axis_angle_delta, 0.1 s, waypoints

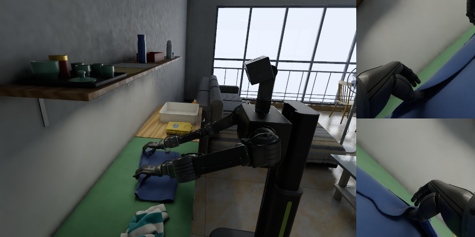R 679 -193 818, 57 8 -82, 81 11 57, 17, tips 13 22 105, 17 53 105, 4 50 106, -11 53 102, -23 72 92. L 633 44 816, 57 0 -82, -82 0 -57, 17, tips 13 -22 105, 18 -52 106, 4 -52 106, -11 -53 102, -23 -75 92. Base. Camera 306 910 1500, 14 -93 -35, -99 -15 2

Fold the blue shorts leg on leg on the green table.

right position: -0.4 -0.1 -0.2; rotation: 0.17 0.99 0.01 0.3; gripper: 0.5; thumb: 0.0 0.6 0.0; index: 0.0 -0.6 0.0; middle: 0.0 -0.8 0.0; ring: 0.0 -0.6 0.0; little: 0.0 0.3 -0.1
left position: -0.2 0.0 -0.2; rotation: 0.04 1.00 -0.09 0.7; gripper: 0.4; thumb: 0.0 -0.6 0.0; index: 0.0 0.9 0.0; middle: 0.0 0.8 0.0; ring: 0.0 0.6 0.0; little: 0.0 0.0 0.0
base: 0.1 0.0 0.0
